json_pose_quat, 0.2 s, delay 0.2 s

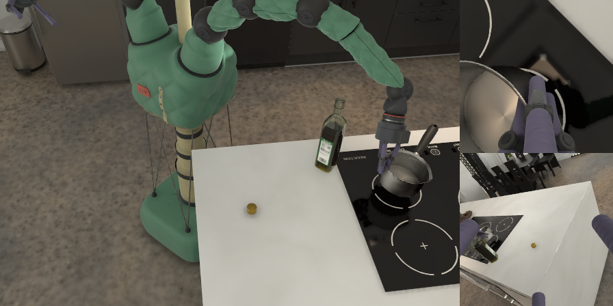R 467 -26 524, 16 97 -16, 99 -15 9, 102. L 25 852 105, 50 24 -84, 45 -89 1, 10. Camera 984 1026 1100, -53 -43 -73, -62 78 -1
{"right": {"position": [0.467, -0.026, 0.524], "rotation": [0.397, -0.557, -0.520, -0.512], "gripper": 0.102}, "left": {"position": [0.025, 0.852, 0.105], "rotation": [0.060, -0.931, -0.224, -0.280], "gripper": 0.010}}

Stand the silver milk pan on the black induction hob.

{"right": {"position": [0.468, -0.026, 0.524], "rotation": [0.397, -0.557, -0.519, -0.513]}, "left": {"position": [0.007, 0.851, 0.059], "rotation": [0.066, -0.934, -0.216, -0.276], "gripper": 0.000}}
